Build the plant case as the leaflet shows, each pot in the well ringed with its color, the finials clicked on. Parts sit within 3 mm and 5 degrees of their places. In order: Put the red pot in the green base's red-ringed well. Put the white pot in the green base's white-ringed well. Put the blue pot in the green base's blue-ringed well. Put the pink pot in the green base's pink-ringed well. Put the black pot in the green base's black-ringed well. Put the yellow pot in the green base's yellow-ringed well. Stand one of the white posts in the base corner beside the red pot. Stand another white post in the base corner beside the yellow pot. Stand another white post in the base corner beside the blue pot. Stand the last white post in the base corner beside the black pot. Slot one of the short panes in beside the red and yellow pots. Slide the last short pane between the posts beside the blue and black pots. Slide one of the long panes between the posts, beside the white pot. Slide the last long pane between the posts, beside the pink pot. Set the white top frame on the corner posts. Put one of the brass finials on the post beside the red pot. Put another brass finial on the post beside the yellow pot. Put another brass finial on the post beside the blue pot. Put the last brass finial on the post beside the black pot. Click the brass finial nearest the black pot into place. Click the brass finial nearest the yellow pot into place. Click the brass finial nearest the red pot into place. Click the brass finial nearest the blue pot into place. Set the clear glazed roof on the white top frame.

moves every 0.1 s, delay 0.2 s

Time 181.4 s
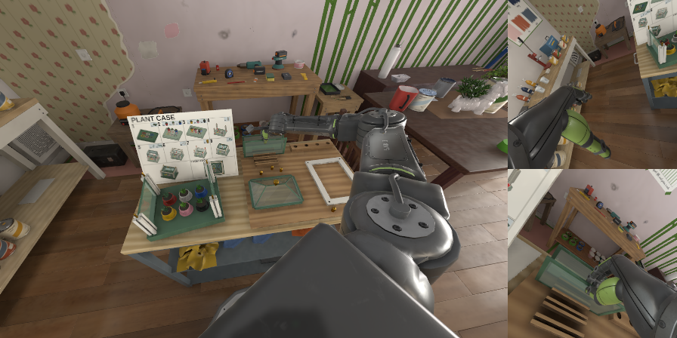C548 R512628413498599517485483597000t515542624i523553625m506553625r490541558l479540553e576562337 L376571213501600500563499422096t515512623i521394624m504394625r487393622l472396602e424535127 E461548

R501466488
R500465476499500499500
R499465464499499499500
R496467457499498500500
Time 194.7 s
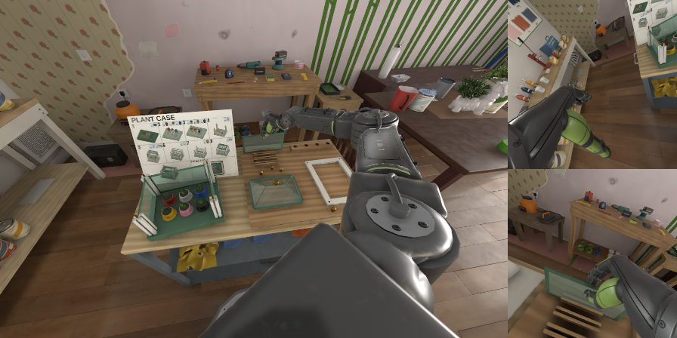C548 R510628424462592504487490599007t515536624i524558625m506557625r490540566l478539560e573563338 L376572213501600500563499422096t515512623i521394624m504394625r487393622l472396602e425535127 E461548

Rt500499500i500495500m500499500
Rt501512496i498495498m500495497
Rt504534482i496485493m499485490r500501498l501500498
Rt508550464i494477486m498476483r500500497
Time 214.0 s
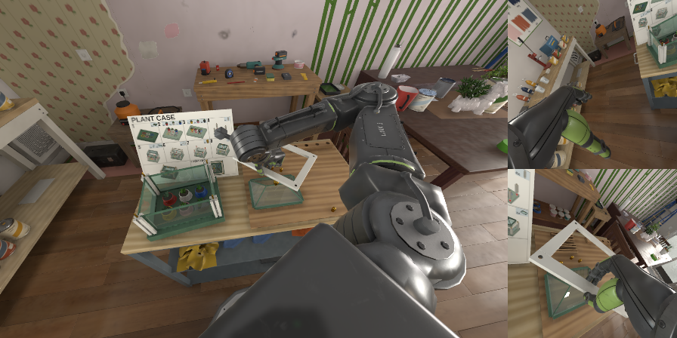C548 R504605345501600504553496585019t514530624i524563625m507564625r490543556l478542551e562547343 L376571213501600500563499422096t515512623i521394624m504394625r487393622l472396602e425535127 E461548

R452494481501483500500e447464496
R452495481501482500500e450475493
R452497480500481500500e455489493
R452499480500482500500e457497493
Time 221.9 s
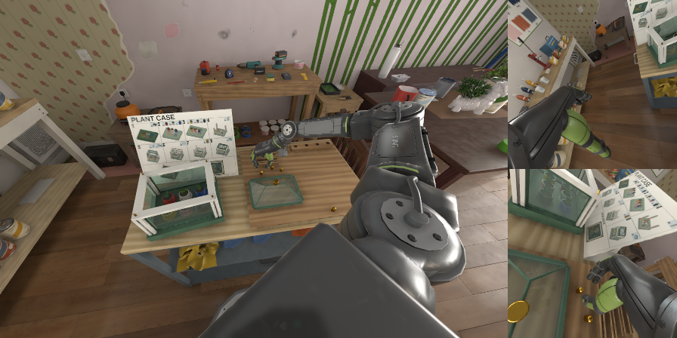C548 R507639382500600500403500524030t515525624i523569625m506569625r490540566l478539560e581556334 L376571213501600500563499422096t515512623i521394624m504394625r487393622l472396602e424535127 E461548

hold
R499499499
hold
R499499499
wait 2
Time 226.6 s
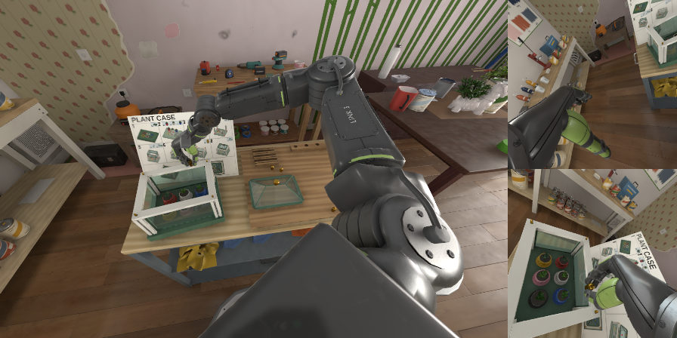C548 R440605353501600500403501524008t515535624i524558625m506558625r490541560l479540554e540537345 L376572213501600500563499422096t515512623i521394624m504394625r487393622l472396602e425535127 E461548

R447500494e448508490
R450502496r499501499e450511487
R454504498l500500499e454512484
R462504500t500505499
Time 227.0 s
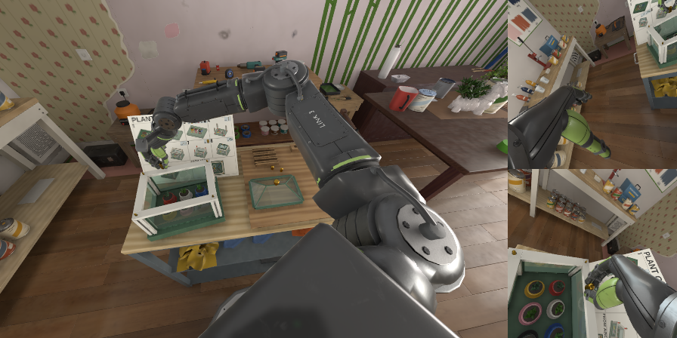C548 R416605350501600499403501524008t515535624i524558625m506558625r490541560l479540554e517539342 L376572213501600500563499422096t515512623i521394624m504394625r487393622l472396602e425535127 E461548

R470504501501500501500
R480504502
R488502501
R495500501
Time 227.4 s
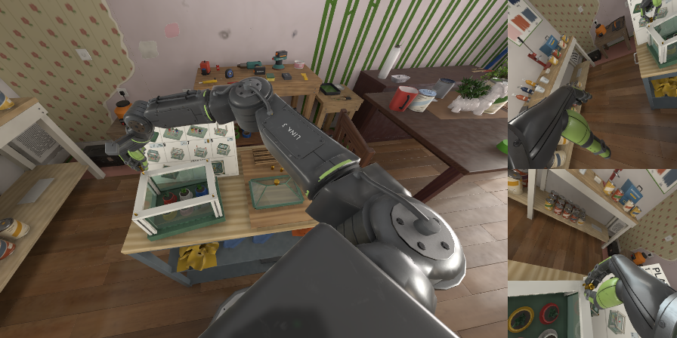C548 R400608349501600500403501524007t515536624i524558625m506558625r490542559l478540554e499545336 L377571213501600500563499422096t515512623i521394624m504394625r487393622l472396602e426535127 E461548

hold
hold
hold
hold
hold
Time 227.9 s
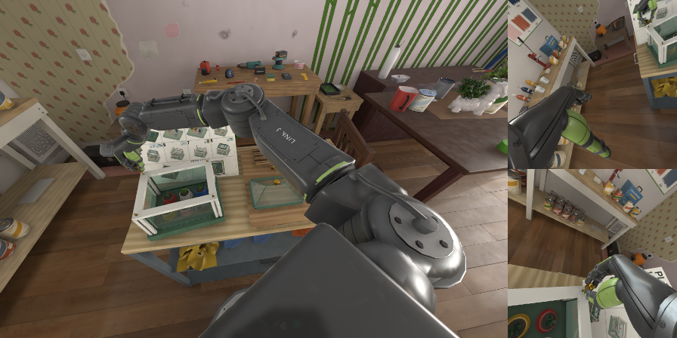C548 R397608349501600500403501524007t515536624i524558625m506558625r490542559l478540554e495547333 L377571213501600500563499422096t515512623i521394624m504394625r487393622l472396602e425535127 E461548

R503499500
hold
hold
R502498500
hold
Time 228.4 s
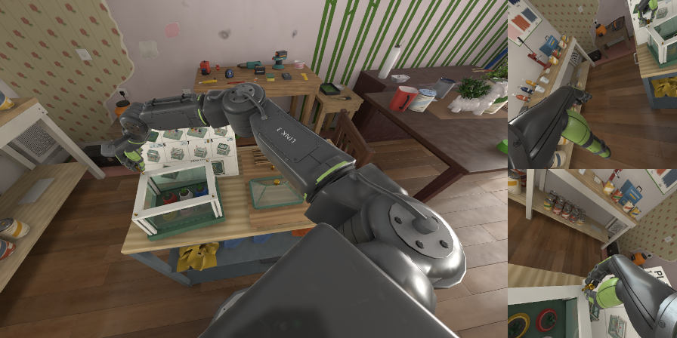C548 R398608350501600500403501524007t515536624i524558625m506558625r490542559l478540554e496547334 L377571213501600500563499422096t515512623i521394624m504394625r487393622l472396602e425535127 E461548

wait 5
R501501500500500499500
R500503500500500498500
R500504499
R501503500
R502504500
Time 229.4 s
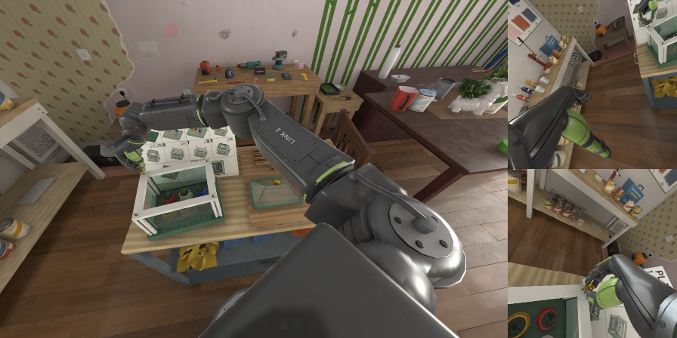C548 R398609350502600500403502524007t515536624i524558625m506558625r490542559l478540554e495547333 L376571213501600500563499422096t515512623i521394624m504394625r487393622l472396602e425535127 E461548

R502506500
R502507500
R501506500
R501503500
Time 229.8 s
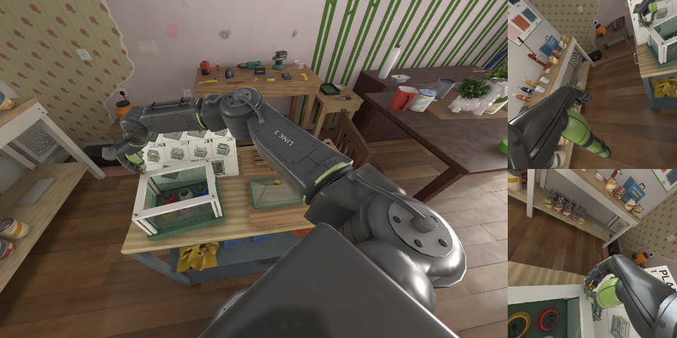C548 R398612350503600500403503524007t515536624i524558625m506558625r490542559l478540554e494549333 L377571213501600500563499422096t515512623i521394624m504394625r487393622l472396602e425535127 E461548

hold
hold
Rt500502500i500499500
Rt500499500i500499500m500499500
Rt500498500i500502500m500502500
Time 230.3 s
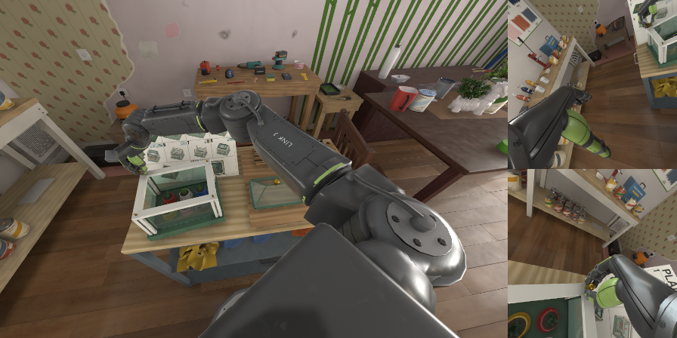C548 R398613350503600500403502524007t515536624i524557625m506558625r490542559l478540554e494550333 L376571213501600500563499422096t515512623i521394624m504394625r487393622l472396602e425535127 E461548

Rt500496500i500505500m500505500
Rt500494500i500508500m500508500r500500502l500500501
Rt500495500l501499502
Rl501498503
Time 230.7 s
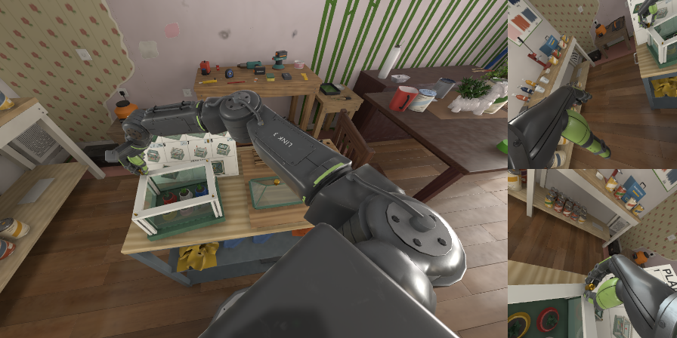C548 R398614350503600500403503524013t515532624i524560625m506560625r490542559l478540554e494550333 L376571213501600500563499422096t515512623i521394624m504394625r487393622l472396602e425535127 E461548

Rr500500502l501498503
R502492500r500500502
R504480500r500500502l500500502
R514472503500498500500t500496500i500504500m500504500r500500502
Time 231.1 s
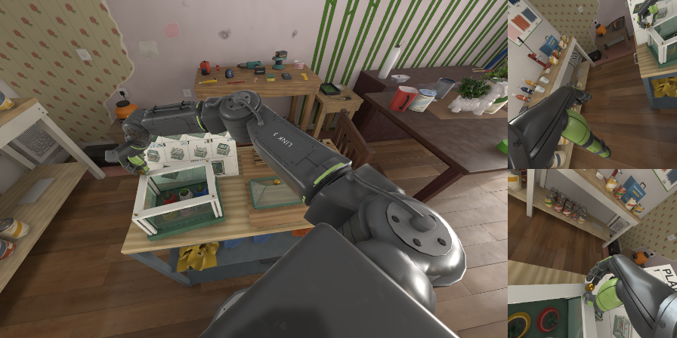C548 R398613350503600500403503524022t515529624i524565625m506565625r490542562l479538557e494550333 L377571213501600500563499422096t515512623i521394624m504394625r487393622l472396602e425535127 E461548

R531472507500496500500e530481516
R546479510500495500500l500501501e544480520
R553488511500494500500r500499501
R555496509499494500500
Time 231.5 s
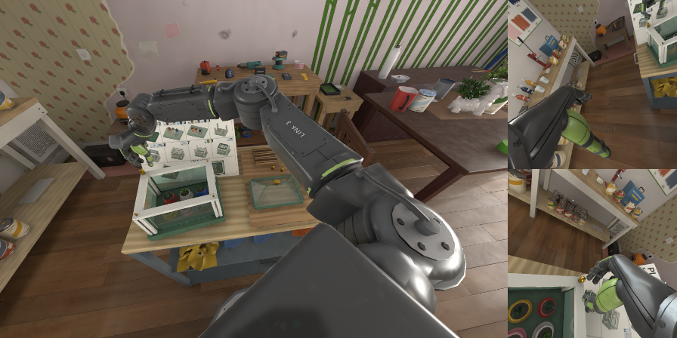C548 R407603352503600501402502521028t515525624i524569625m506569625r490542564l478538558e502544337 L377572213501600500563499422096t515512623i521394624m504394625r487393622l472396602e426535127 E461548

R556500507499494500500r500499501
R556504505499494500500r500499501e553502510
R555506504499493500500e551505506
R555508504499493500500e552507502
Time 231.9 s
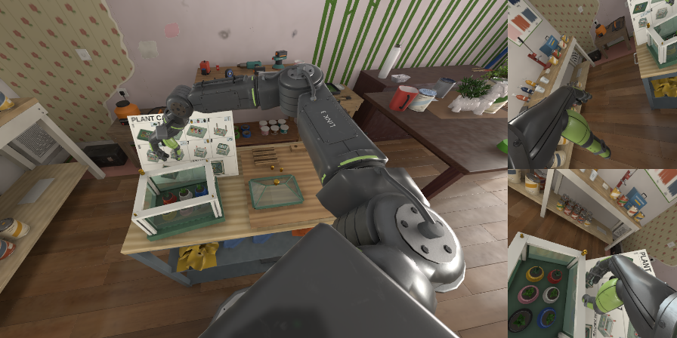C548 R430602356502600501401502512030t515525624i524569625m506569625r490541565l478539559e524541345 L376571213501600500563499422096t515512623i521394624m504394625r487393622l472396602e425535127 E461548

R556511505499494500500
R555511506500494500500
R554513506500494500500
R553513508499494500500
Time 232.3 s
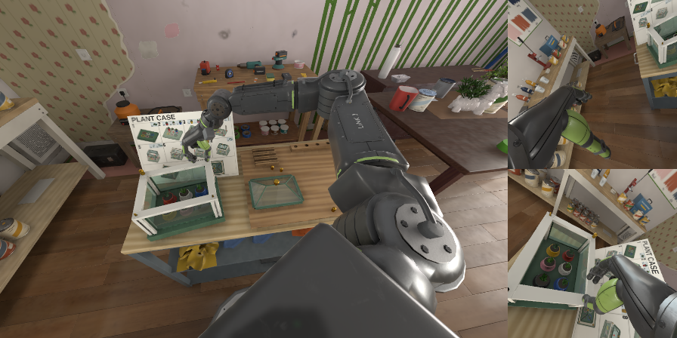C548 R453606358501600501400501502030t515525624i524569625m506569625r490540566l478539559e548544346 L376571213501600500563499422096t515512623i521394624m504394625r487393622l472396602e425535127 E461548

R552515509499494500500
R551516512500494500500e534509487
R550517514500494499500e530507487
R549518517500494500500e525508487
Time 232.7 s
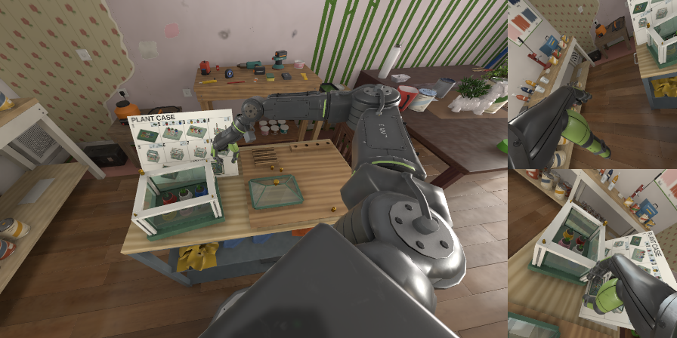C548 R476612362501600500400501493030t515525624i524569625m506569625r490540566l478539559e567550342 L376571213501600500563499422096t515512623i521394624m504394625r487393622l472396602e425535127 E461548

R547520519500494500500
R545522522500494500500
R542522526500494500500
R539524528500495500500
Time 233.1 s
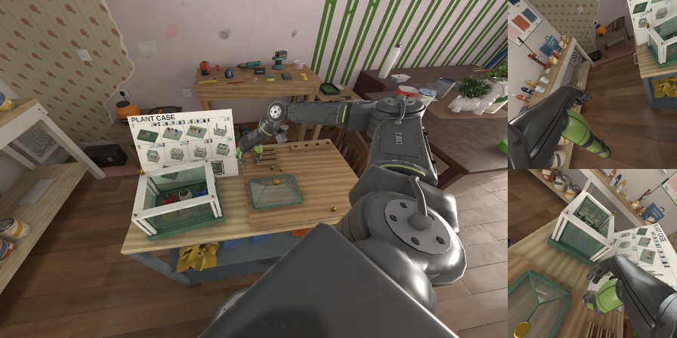C548 R497621370501600500401501484030t515525624i524569625m506569625r490540566l478539559e579553336 L376571213501600500563499422096t515512623i521394624m504394625r487393622l472396602e424535127 E461548

R536525529500495500500
R531524528500495499500
R524521525501495499500
R517516520e484508509
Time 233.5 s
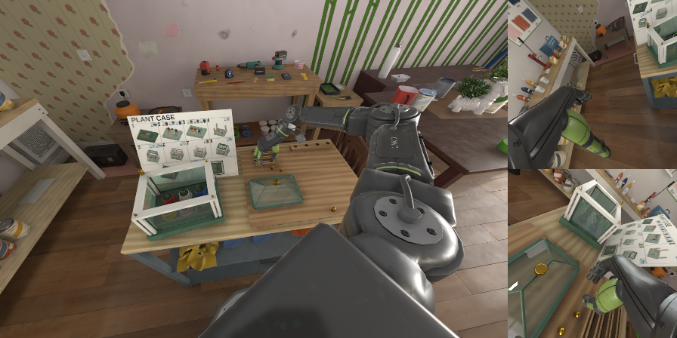C548 R514632382500600500403500477030t515525624i524569625m506569625r490540566l478539559e579558335 L376571213501600500563499422096t515512623i521394624m504394625r487393622l472396602e424535127 E461548

R511511514500498500500e486504506
R506506507
hold
hold
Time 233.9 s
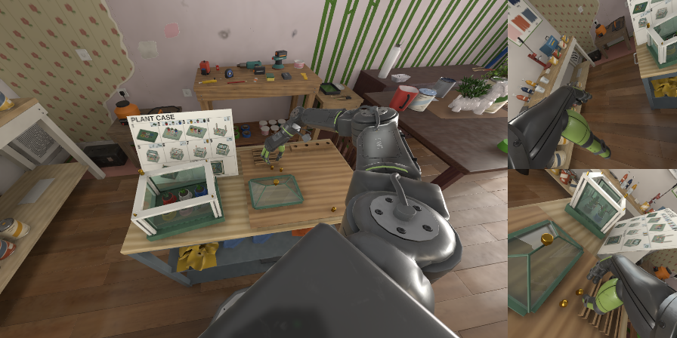C548 R521638390500600500404500472030t515525624i524569625m506569625r490540566l478539559e573561338 L376571213501600500563499422096t515512623i521394624m504394625r487393622l472396602e424535127 E461548

R500498500501500500500
hold
R500506500
R500519499
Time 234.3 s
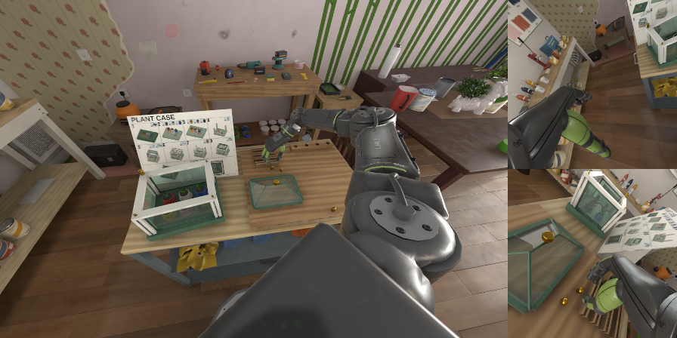C548 R521639391501600500404501472030t515525624i524569625m506569625r490540566l478539559e572562339 L376571213501600500563499422096t515512623i521394624m504394625r487393622l472396602e424535127 E461548

R500526498
R500524499501500500500
R500516500
hold
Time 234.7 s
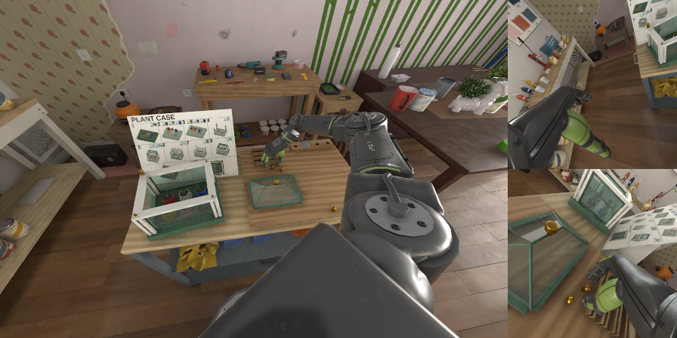C548 R521647390501600500404501472030t515525624i524569625m506569625r490540566l478539559e570565339 L376571213501600500563499422096t515512623i521394624m504394625r487393622l472396602e424535127 E461548

hold
hold
Rt500511500i500488500m500489500
hold
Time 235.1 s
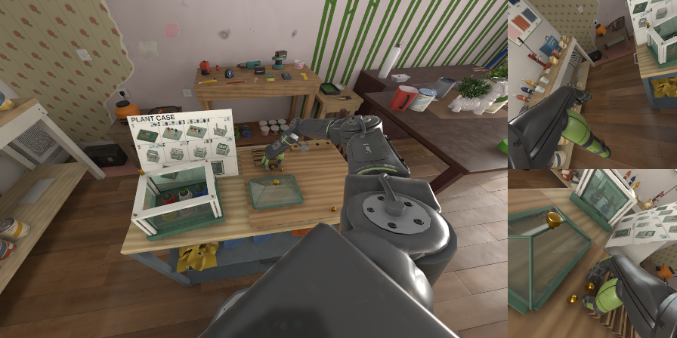C548 R521650390500600501404501472030t515525624i524569625m506569625r490540566l478539559e568568340 L376571213501600500563499422096t515512623i521394624m504394625r487393622l472396602e424535127 E461548

Rt500509500i500491500m501492500
Rt501505499i499498499m500498499r500500499
Rt501505499i499498499m500498499r500500497l501500497
Rt500504499
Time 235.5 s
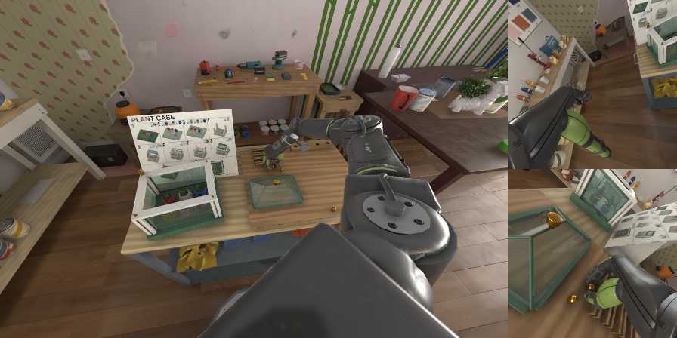C548 R521650390501600501404501472010t515534624i524559626m506559625r490540566l478539559e569568339 L376571213501600500563499422096t515512623i521394624m504394625r487393622l472396602e424535127 E461548

Rt500502499r500500497
Rt500502499r500501498l500501498
Rr500501498
hold
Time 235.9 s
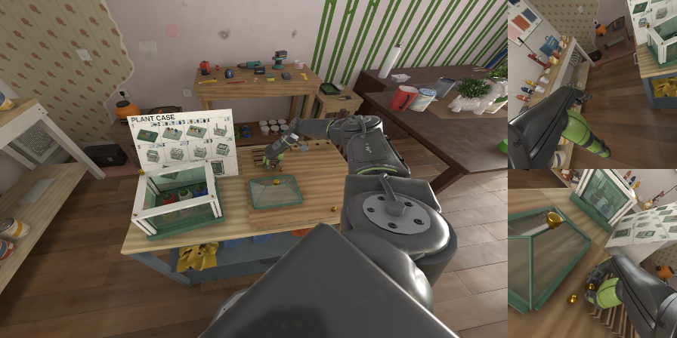C548 R521650390501600501404501472009t515535624i523559625m506559625r490540563l479539556e569568339 L376571213501600500563499422096t515512623i521394624m504394625r487393622l472396602e424535127 E461548

Rr500501499
hold
hold
R499499499
R498499499
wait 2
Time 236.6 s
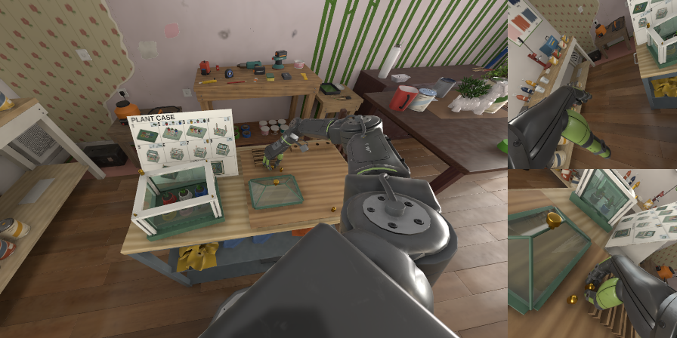C548 R521650390501600501404501472009t515535624i523559625m506559625r490541561l478540555e568568339 L376571213501600500563499422096t515512623i521394624m504394625r487393622l472396602e424535127 E461548

hold
R499485495
R496470490
R491462479
R486462468
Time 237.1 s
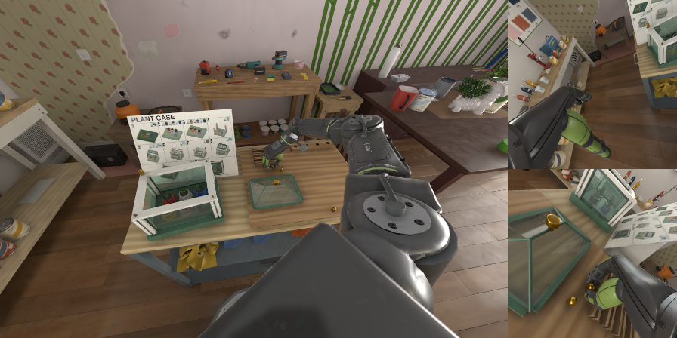C548 R520648389501600501404501472009t515535624i523559625m506559625r490541561l478540555e570566339 L376571213501600500563499422096t515512623i521394624m504394625r487393622l472396602e425535126 E461548

R482464462e525479488
R478467459499500500500e520483488
R475471458t499503500
R473474458
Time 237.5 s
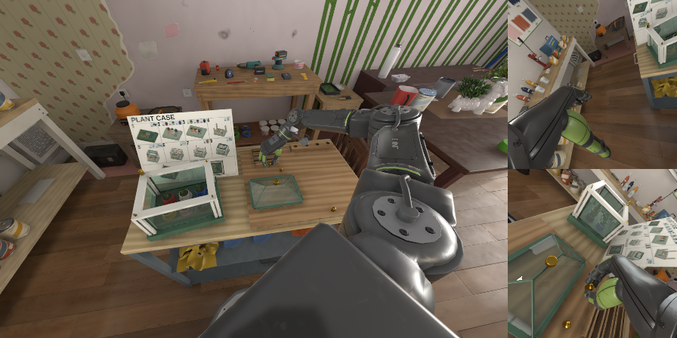C548 R515632378501600502404501472009t515535624i523559625m506559625r490541561l478540555e581557334 L376571213501600500563499422096t515512623i521394624m504394625r487393622l472396602e424535127 E461548

R471475458t499504499r500500499
R470476459i500498500
R468479460
R465480461t500503499m500498499
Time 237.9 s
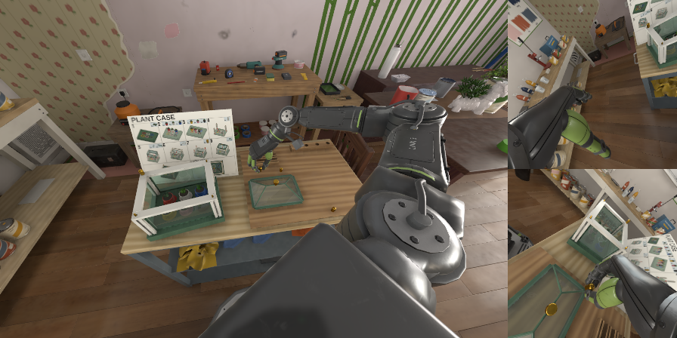C548 R503620360501600501404501472008t514535624i523558625m506559625r490541561l478540555e587554331 L376571213501600500563499422096t515512623i521394624m504394625r487393622l472396602e424535127 E461548

R463482462
R462483464e475493515
R460484466e471489517
R458486468
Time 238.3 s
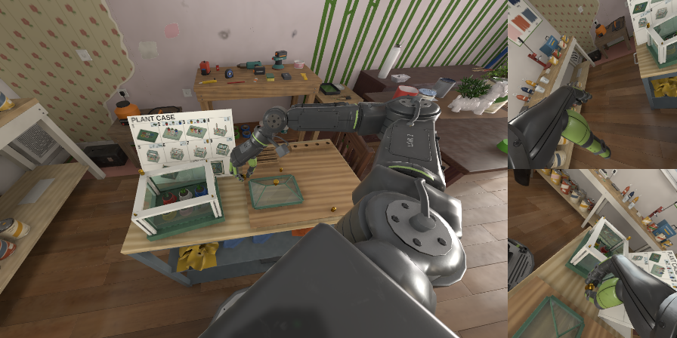C548 R488612342501600501404501472008t514535624i524558626m506559625r490541560l478540555e582552334 L376571213501600500563499422096t515512623i521394624m504394625r487393622l472396602e424535127 E461548

R456487470499500500500
R454488472
R453491475e450489514
R452493477e446489510
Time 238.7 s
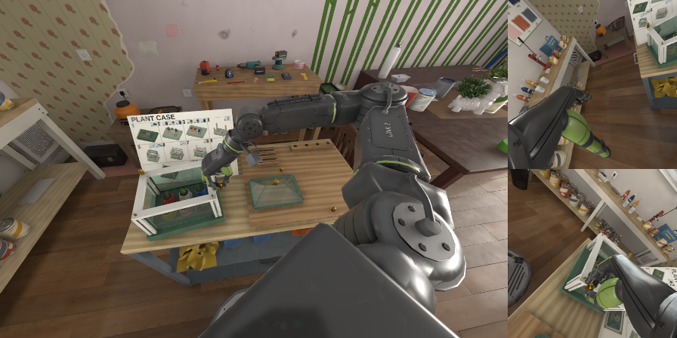C548 R470605328501600501404501472008t514535624i524558626m506559625r490541560l478540555e566548342 L376571213501600500563499422096t515512623i521394624m504394625r487393622l472396602e425535127 E461548

R450495479e443493506
R449497481t501504499i500498499e444495502
R449499484t502505499m500497499l500500499e446497498
R449502487e447500494
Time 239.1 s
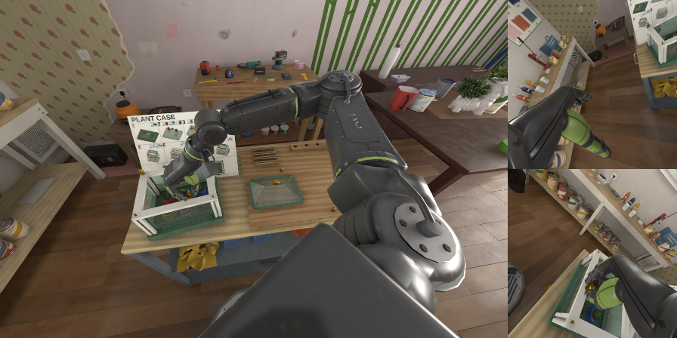C548 R448603317501600500404501472008t514535624i524558626m506559625r490541560l478540555e542544346 L376571213501600500563499422096t515512623i521394624m504394625r487393622l472396602e425535127 E461548

R451505489r500501499e450504491
R455507492t500504499e456506489
R463508495
R471508497
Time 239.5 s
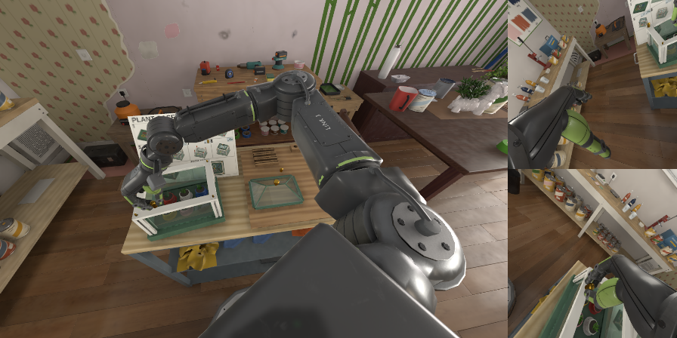C548 R425604311502600500404502472008t515536624i524558625m506558625r490541560l478540554e519544344 L376572213501600500563499422096t515512623i521394624m504394625r487393622l472396602e425535127 E461548

R480506498
R488504499m500498500
R495501500t500503499
R500500500500500501500r500499500
